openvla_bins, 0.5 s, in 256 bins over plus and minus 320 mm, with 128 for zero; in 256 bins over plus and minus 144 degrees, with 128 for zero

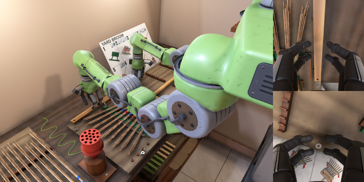R 11 -73 1289, 2 80 60, -25 58 -77, 22, tips 18 -19 131, 18 19 131, -18 19 131, -18 -19 131. L -226 63 1065, 2 80 60, -77 -37 52, 36, tips 19 26 147, 18 -26 147, -18 -26 147, -18 25 146. Base. Camera 748, -2 -80 -60

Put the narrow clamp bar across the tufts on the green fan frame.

128 128 128 128 128 128 45 128 128 128 128 128 128 128 128 128 128 128 128 128 135 133 128 128 128 73 128 128 128 128 128 128 128 128 128 128 128 128 128 128 128
